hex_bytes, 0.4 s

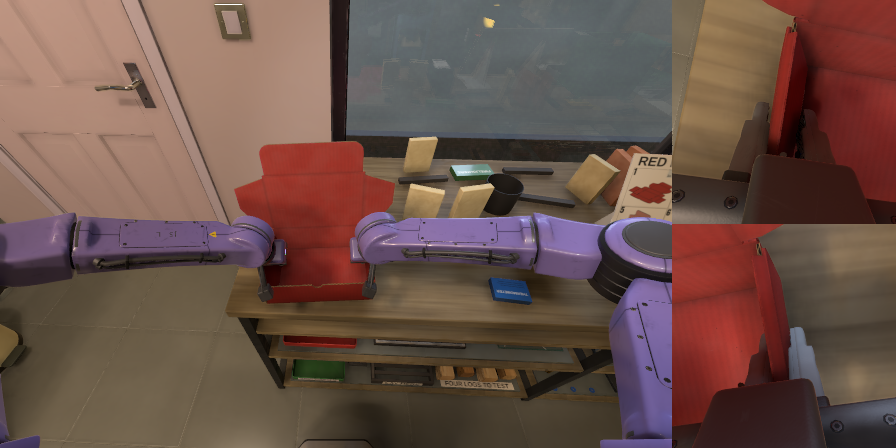R 78 572 420, 0 89 45, 100 -1 3, 13. L -155 573 414, 0 89 46, 100 -1 2, 27. Base. Head 0 47. Camera 1394, 0 73 68, 100 0 0

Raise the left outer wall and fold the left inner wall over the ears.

800800800800800800E658117F97E37FB807801E75800800800800800
